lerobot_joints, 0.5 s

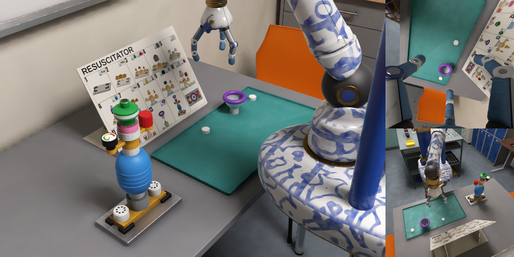R joints -24 26 -48 100 22 63 -22, 495 -101 276, 0 0 -100, 99 -17 0, 104, tips 0 -60 146, 52 30 147, -52 30 147. Torso joints 521. Base. Camera -248 896 833, 54 -64 -55, -78 -63 -3
{"j1.pos": -24.3, "j2.pos": 26.4, "j3.pos": -48.5, "j4.pos": 100.2, "j5.pos": 21.7, "j6.pos": 63.1, "j7.pos": -21.6, "grip.pos": 73, "thumb_x.pos": 0.0, "thumb_y.pos": -60.3, "thumb_z.pos": 146.4, "index_x.pos": 52.0, "index_y.pos": 30.0, "index_z.pos": 147.0, "middle_x.pos": -51.8, "middle_y.pos": 30.0, "middle_z.pos": 146.7, "t1.pos": 521.3, "forward.pos": 0.0, "left.pos": 0.0, "turn_left.pos": 0.0}

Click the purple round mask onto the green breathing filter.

{"j1.pos": -6.7, "j2.pos": 39.8, "j3.pos": -42.6, "j4.pos": 95.5, "j5.pos": 30.9, "j6.pos": 56.6, "j7.pos": -39.3, "grip.pos": 74, "thumb_x.pos": 0.0, "thumb_y.pos": -60.5, "thumb_z.pos": 146.4, "index_x.pos": 52.3, "index_y.pos": 30.1, "index_z.pos": 147.0, "middle_x.pos": -52.1, "middle_y.pos": 30.3, "middle_z.pos": 146.7, "t1.pos": 522.0, "forward.pos": -0.1, "left.pos": 0.0, "turn_left.pos": 0.0}
